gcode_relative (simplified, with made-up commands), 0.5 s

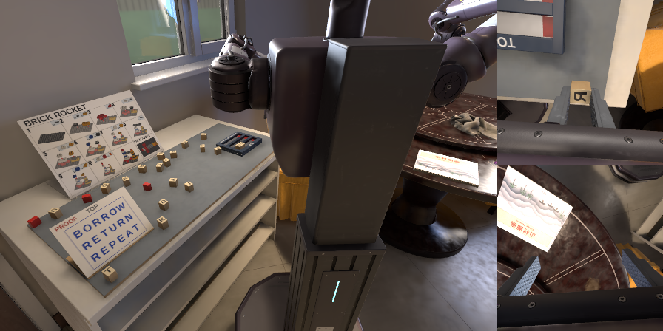R 399 -467 279, 0 0 -100, 0 100 0, 110. L 602 59 71, 0 0 -100, 81 -58 0, 25. Base. Camera -506 201 582, 84 -2 -53, -3 -100 -1

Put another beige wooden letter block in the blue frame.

T2 G91 G1 X-20.3 Y50.8 Z11.4 A0.0 B0.1 C34.6 S0.0
